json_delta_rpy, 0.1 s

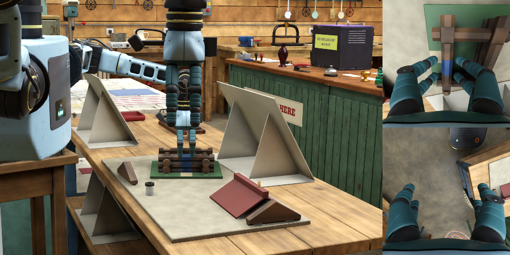R 377 -256 348, 0 0 -100, 0 100 0, 112, tips 19 -66 131, 19 66 131, -19 66 131, -19 -66 131. L 379 525 84, 1 -2 -100, -3 100 -2, 31, tips 19 24 130, 19 -23 131, -19 -24 131, -19 23 131. Base. Camera 384 -1210 516, 1 98 -20, 100 0 1

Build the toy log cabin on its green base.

{"left": {"position": {"x": 7.5, "y": -14.6, "z": 7.0}, "rotation": {"roll": 0.0, "pitch": 0.0, "yaw": 0.5}, "grip": 0.29, "index": {"index_x": 0.0, "index_y": 1.3, "index_z": 0.0}}}
